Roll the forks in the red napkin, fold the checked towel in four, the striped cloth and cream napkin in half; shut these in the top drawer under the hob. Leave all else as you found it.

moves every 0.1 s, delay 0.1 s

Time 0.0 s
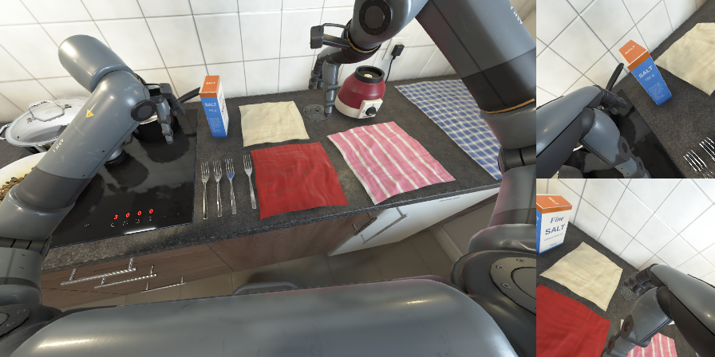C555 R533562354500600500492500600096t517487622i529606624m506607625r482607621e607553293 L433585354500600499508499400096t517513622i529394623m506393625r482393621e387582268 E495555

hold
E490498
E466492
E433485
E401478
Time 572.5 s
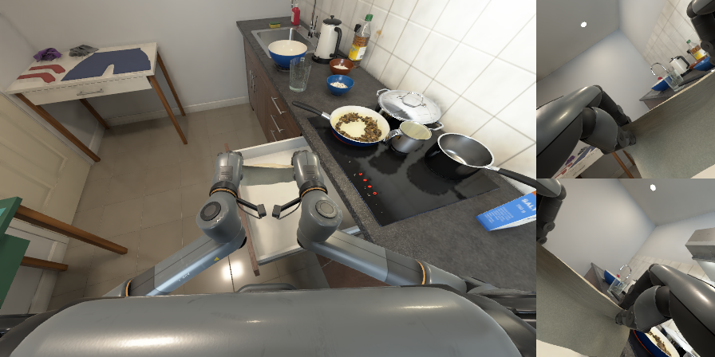C555 R522608338498574567498433574000t516536625i524550625m506551625r487548621e602606244 L477609337498575567502567425000t517463624i524448625m506451625r487452621e407614234 E498555

hold
hold
hold
hold
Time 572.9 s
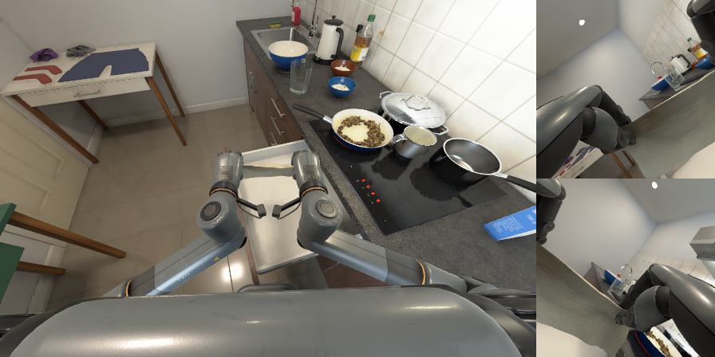C555 R522608338498574567498433574000t516536625i524550625m506551625r487548621e602606249 L477609337498574567502567426000t517463624i524448625m506451625r487452621e407614239 E498555

hold
hold
hold
hold
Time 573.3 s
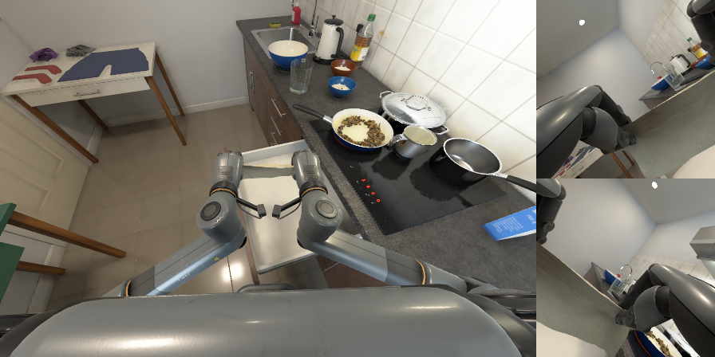C555 R522609337498575567498433575000t516536625i524550625m506551625r487548621e602606246 L477609337498575566502566425000t517463624i524448625m506451625r487452621e407614236 E498555

hold
hold
hold
hold
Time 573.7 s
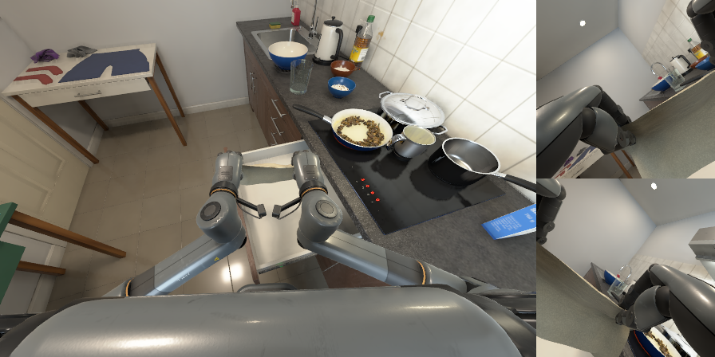C555 R522608338498574567498433574000t516536625i524550625m506551625r487548621e602606247 L477609337498574567502567426000t517463624i524448625m506451625r487452621e407614237 E498555

hold
hold
hold
hold
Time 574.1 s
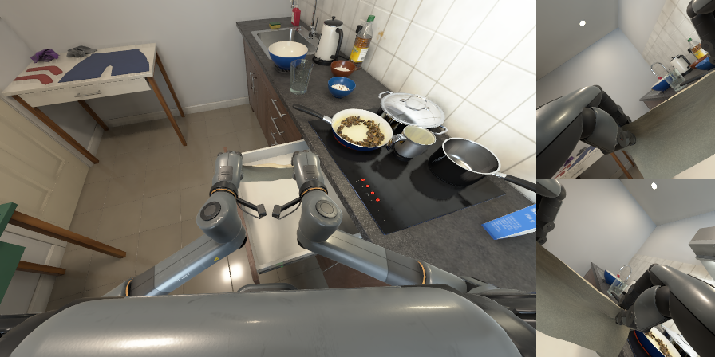C555 R522608338498574567498433574000t516536625i524550625m506551625r487548621e602606247 L477609337498574567502567426000t517463624i524448625m506451625r487452621e407614237 E498555

hold
hold
hold
hold
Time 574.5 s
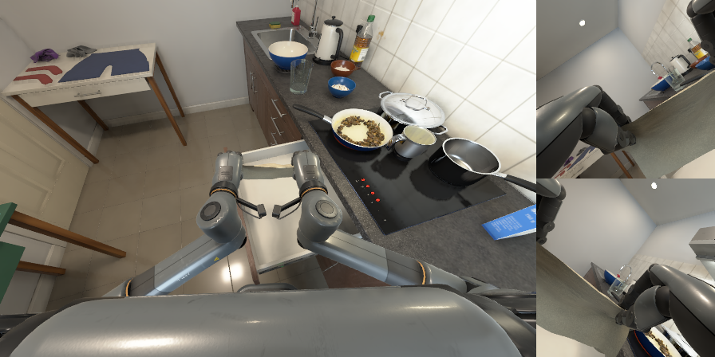C555 R522608338498574567498433574000t516536625i524550625m506551625r487548621e602606247 L477609337498575567502567426000t517463624i524448625m506451625r487452621e407614237 E498555

hold
hold
hold
hold
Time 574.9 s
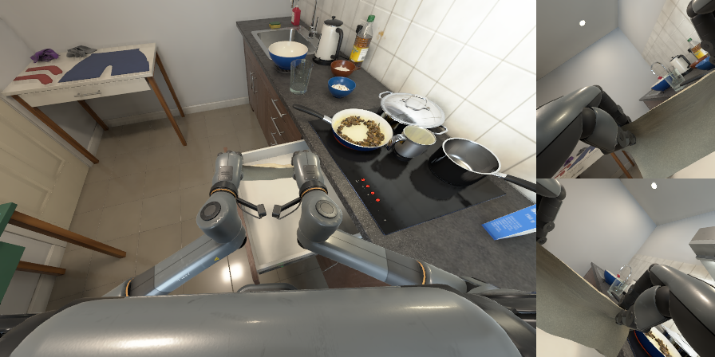C555 R522608338498574567498433574000t516536625i524550625m506551625r487548621e602606247 L477609337498575567502567426000t517463624i524448625m506451625r487452621e407614237 E498555

hold
hold
hold
hold
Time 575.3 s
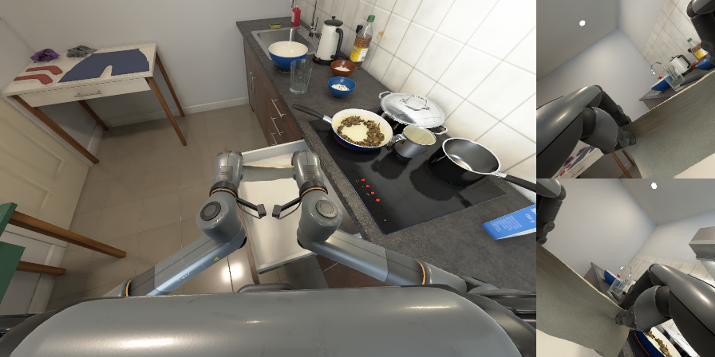C555 R522608338498574567498433574000t516536625i524550625m506551625r487548621e602606247 L477609337498575567502567426000t517463624i524448625m506451625r487452621e407614237 E498555

hold
hold
hold
hold
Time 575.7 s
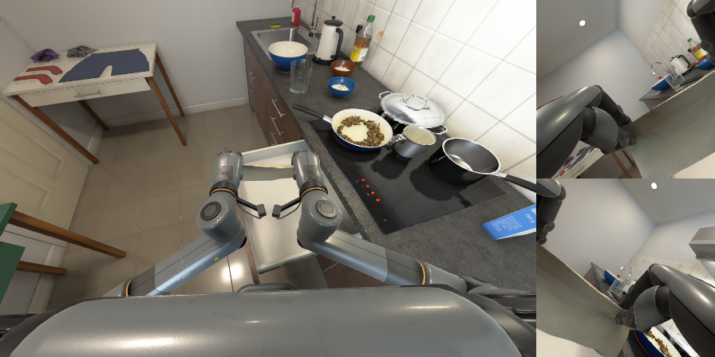C555 R522608338498574567498433574000t516536625i524550625m506551625r487548621e602606247 L477609337498575567502567426000t517463624i524448625m506451625r487452621e407614237 E498555

hold
hold
R502504522498498500500 L503503518498498500500
R504509544495495499500 L507507535495495499500
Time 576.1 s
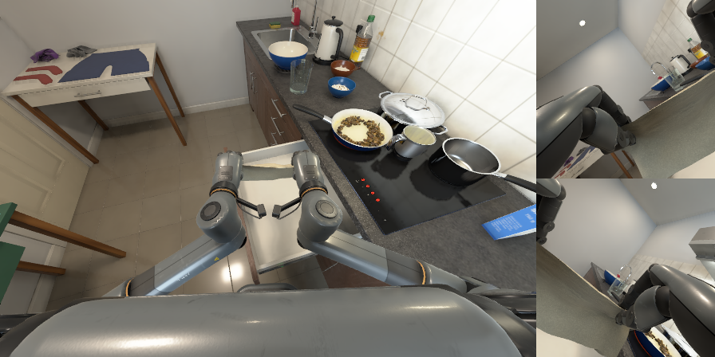C555 R522609342498575566498434575000t516536625i524550625m506551625r487548621e602606250 L477609340497575566503566425000t517463624i524448625m506451625r487452621e409615240 E498555

R506512553494494499500e502490530 L508510543494494499500
R506513552494494499500e502488531 L508511542494495499500
R504513548494494499500e500489529 L506511537494495499500
R503512544495494499500e498489528 L505512533495494499500
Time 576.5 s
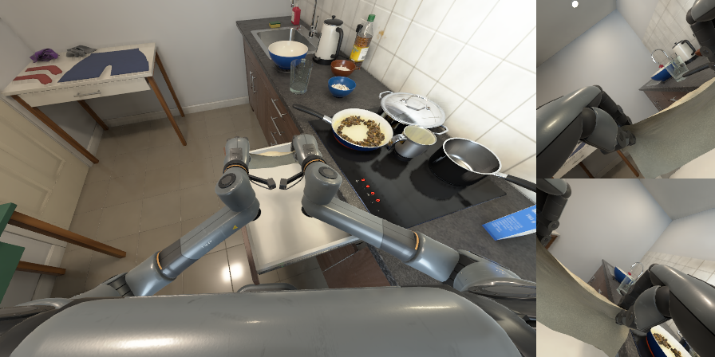C555 R524614360494580559491440580000t516536625i524550625m506551625r487548621e602602258 L480614355494580559510559420000t517463624i524449625m506451625r487452621e418617250 E498555

R502512542495494499500 L504513532495494499500
R502515542494494499500 L503514533494495499500
R502516541494493499500 L502516531494495499500e516494524
R501516538495493499500 L501516529495494499500
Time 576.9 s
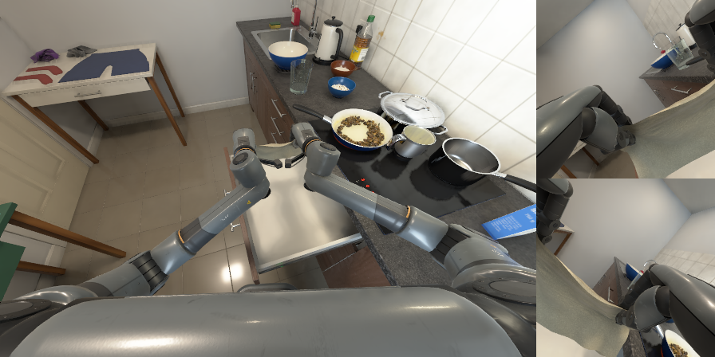C555 R525621381490586550482449584000t516536625i524550625m506551625r487548621e599597273 L482621371490586550519551416000t517463624i524449625m506451625r487452621e429616265 E498555

R500516534495494499500 L500516526495494499500
R499517531495495499500 L498517523495495499500
R497518527495497499500 L496518522496497499500e506492517
R496520523496499499500 L496520521496499499500e499490517
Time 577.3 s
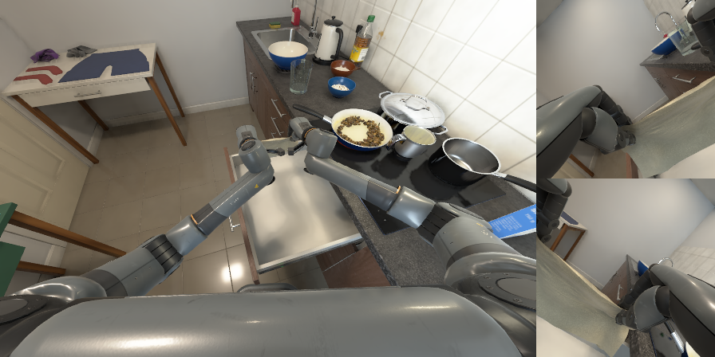C555 R525628393488589544475455586000t516536625i524550625m506551625r487548621e595594281 L481628381487589543525545414000t517463624i524449625m506451625r487452621e435614271 E498555

R495523521496499499500 L495522520496500499500e496489516
R495524519496500499500 L495523518496501499500
R495525517496500498500 L495524517496501498500
R496526515497500498500 L495526516497500498500
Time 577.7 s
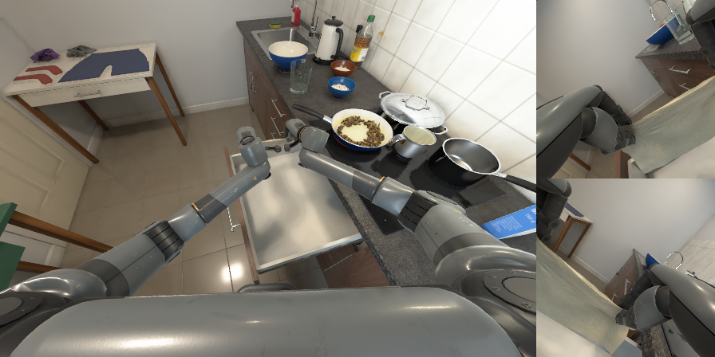C555 R523638402489592538474461588000t516536625i524550625m506551625r487548621e587593289 L480638389488592537526539412000t517462624i524449625m506451625r487452621e435609278 E498555

R495526514497500499500 L495528514497500499500e503493510
R495525512497500499500 L494526511497500499500e498490512
R497516506498500499500 L495516507498500499500e497493508
hold
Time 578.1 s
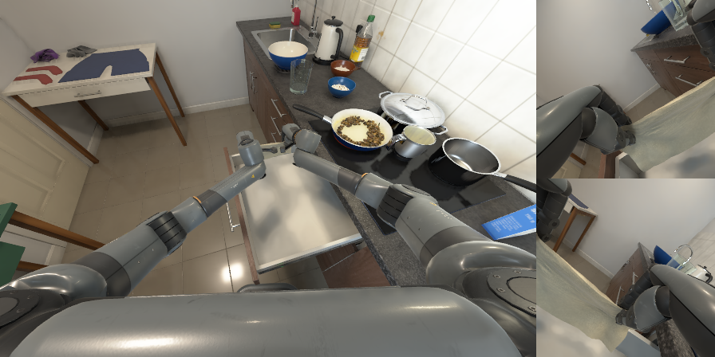C555 R521649407490594533473466590000t516536625i524550625m506551625r487548621e577594294 L477650394490594533527534410000t517462624i524449625m506451626r487452621e437606282 E498555

R501499499
hold
hold
hold
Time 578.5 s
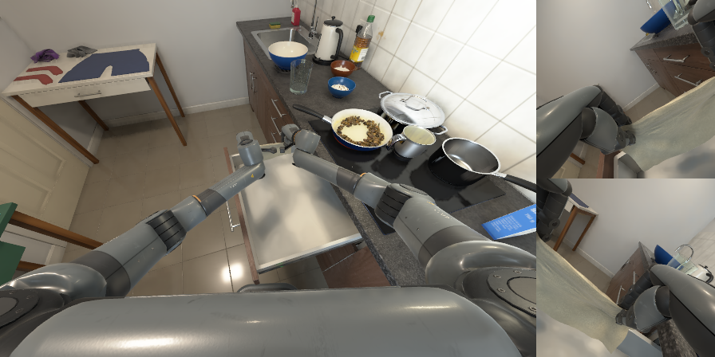C555 R521649408490594533474466590000t516536625i524550625m506551625r487548621e576594294 L477650395490594533527534410000t517462624i524449625m506451626r487452621e436606284 E498555

L499501500
R500500500 L499501500
hold
hold
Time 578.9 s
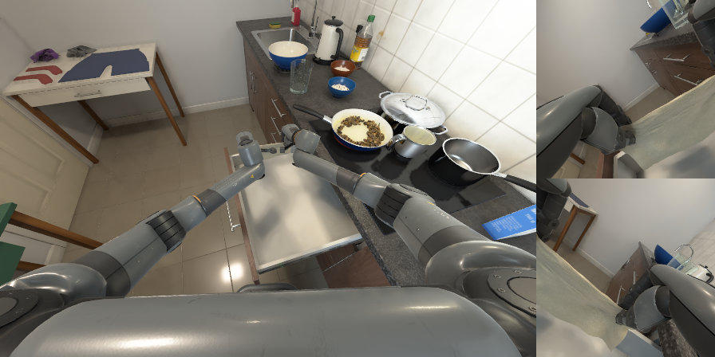C555 R521649408490594533474466590000t516536625i524550625m506551625r487548621e576594294 L477650395490594533527534410000t517462624i524449625m506451626r487452621e437606283 E498555

hold
hold
hold
hold
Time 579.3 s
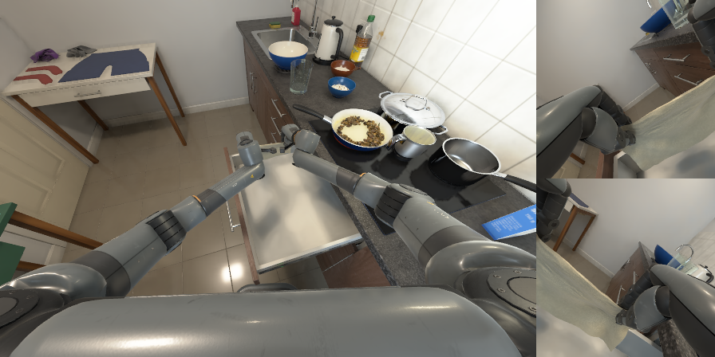C555 R521649408490594533474466590000t516536625i524550625m506551625r487548621e576594294 L477650395490594533527534410000t517462624i524449625m506451626r487452621e437606283 E498555

hold
hold
hold
R499510502 L499510502
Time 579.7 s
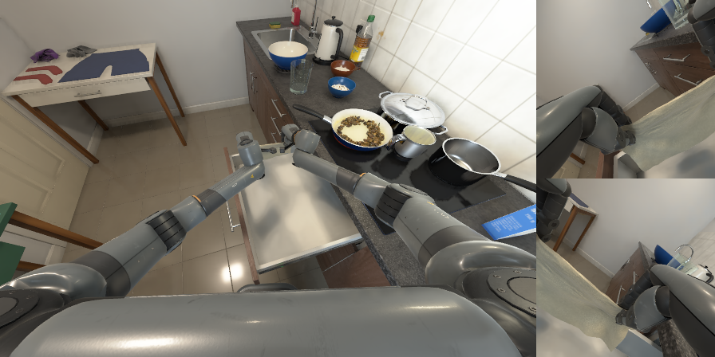C555 R521649408490594533474466590000t516536625i524550625m506551625r487548621e576594294 L477650395490594533527534410000t517462624i524449625m506451626r487452621e437606283 E498555

R499520504 L498519504
R500522501499500500500 L499521501499500500500
R501518496498500500500 L501519496498500500500
R502516491498500499500 L502517492498500499500
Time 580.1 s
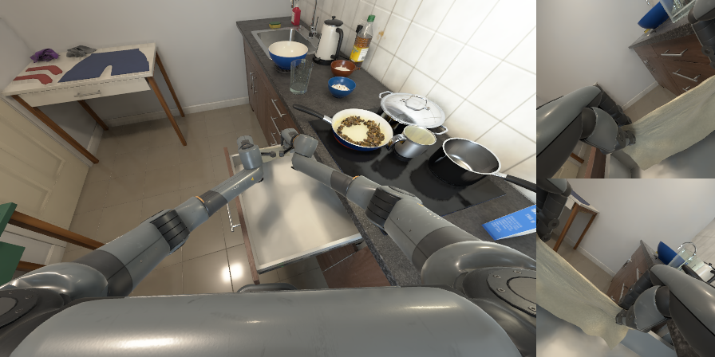C555 R520657408490594532474467590000t516536625i524550625m506551625r487548621e571596294 L477658395490594532527533410000t517462624i524449625m506451626r487452621e439606283 E498555

R504516489498500499500e503503497 L503516489498501499500
R504518487497500499500 L504518486497501499500
R505521486496500499500 L504521486496500499500
R504522484495500499500 L504522485495500499500
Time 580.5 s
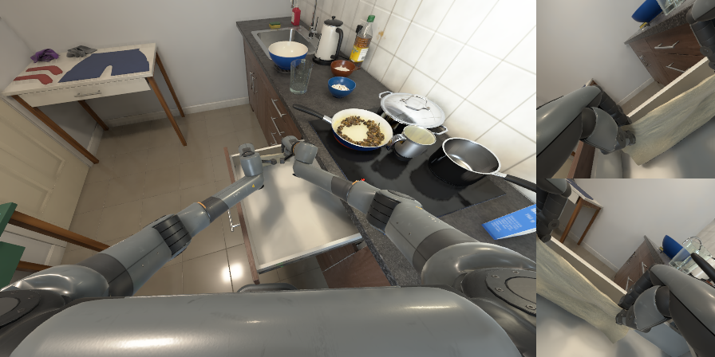C555 R522665403492596528473471592000t516536625i524550625m506551625r487548621e571598293 L478666390492596528527529408000t517462624i524449625m506451626r487452621e440608281 E498555

R505520484495500498500 L504520484496500499500
R504517485 L504517484497500499500
R504514485498500499500 L504515485498500499500
R504512486 L504512487498500499500
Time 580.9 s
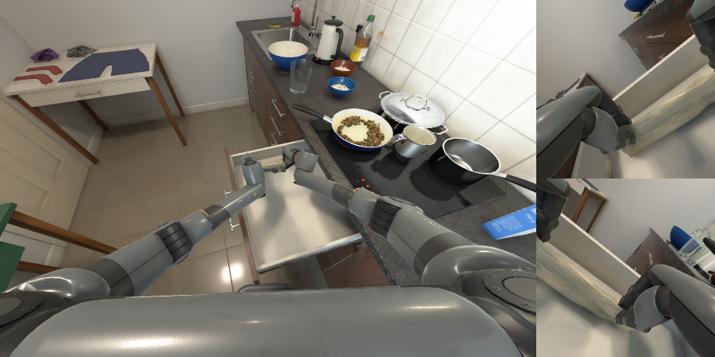C555 R524674395494597522473477593000t516536625i524550625m506551625r487548621e573601289 L481675383494597522527523407000t517462624i524449625m506451626r487452621e441611277 E498555

R504511488498500500500 L503511488e499502496
R503509489 L503509489498500500500e498502496
R503507490 L502507490e499503496
R502504493499500499500 L502504494
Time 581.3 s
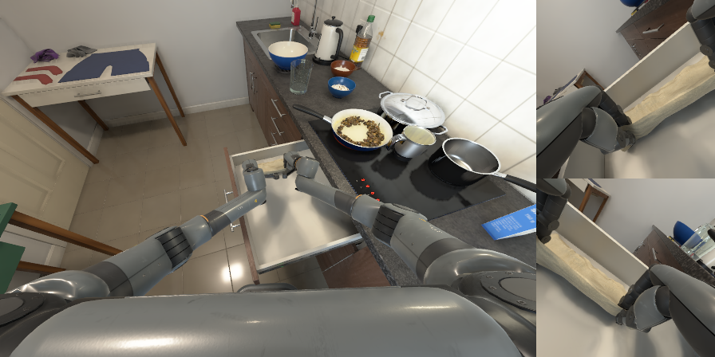C555 R525678391494598521473478594000t516536625i524550625m506551625r487548621e575603286 L482679378494598520527521406000t517462624i524449625m506451626r487452621e441611275 E498555

hold
R500500500
hold
hold
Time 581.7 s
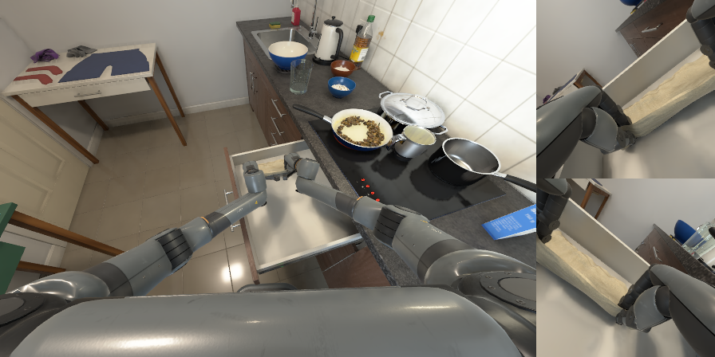C555 R526678390495598520473479594000t516536625i524550625m506551625r487548621e576603285 L482680377494598520527521406000t517462624i524449625m506451626r487452621e441612275 E498555

R500500500
L500499499
L500499499
hold
